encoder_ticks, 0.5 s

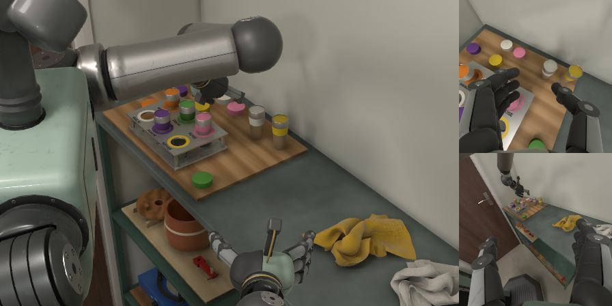R joints 14 40 0 140 -72 10 166, 386 -45 317, 15 94 -30, 97 -19 -13, 126, tips 0 -75 145, 23 74 147, 0 74 147, -23 74 147. L joints 99 -2 111 120 42 -41 -53, 408 657 170, 42 57 -71, 80 -60 -1, 54, tips 0 37 145, 23 -35 146, 0 -35 146, -23 -35 146. Torso joints 808. Base. Camera 247 -916 1122, 9 81 -58, 99 -12 -2
2207,2498,2052,3646,1230,2160,3941,126,0,-75,145,23,74,147,0,74,147,-23,74,147,3172,2023,3315,3418,2520,1578,1450,54,0,37,145,23,-35,146,0,-35,146,-23,-35,146,808,0,0,2048

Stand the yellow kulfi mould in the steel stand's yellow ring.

2209,2498,2053,3648,1230,2160,3945,126,0,-75,145,23,74,147,0,74,147,-23,74,147,3160,1921,3370,3265,2328,1768,1740,54,0,36,144,23,-34,146,0,-35,147,-23,-35,146,806,0,0,2048
